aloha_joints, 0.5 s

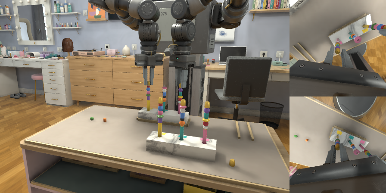R joints 102 -1 -107 105 -70 8 151, 429 1 180, -1 -1 -100, -70 72 0, 14. L joints 108 17 -117 127 -63 2 -17, 406 140 181, 0 0 -100, -53 -85 0, 24. Torso joints 685. Base. Camera 1245 423 355, -85 -46 -25, -48 88 0
[1.889, 0.305, -2.048, 2.211, -1.093, 0.027, -0.289, 0.22, 1.780, -0.026, -1.874, 1.826, -1.223, 0.140, 2.639, 0.13, 0.685, 0.000, 0.000, 0.000]

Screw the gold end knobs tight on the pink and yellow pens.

[1.876, 0.312, -2.024, 2.211, -1.117, 0.030, 0.560, 0.22, 1.839, -0.045, -1.954, 1.838, -1.122, 0.173, 1.820, 0.27, 0.685, 0.000, 0.000, 0.000]
